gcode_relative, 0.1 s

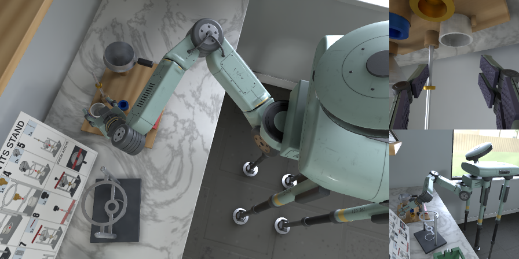R 794 51 101, 67 -47 -58, 58 82 0, 69. Base. Camera 428 382 1045, 4 -34 -94, -97 -26 5

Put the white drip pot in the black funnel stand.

G91 G1 X0.6 Y-0.3 Z-0.5
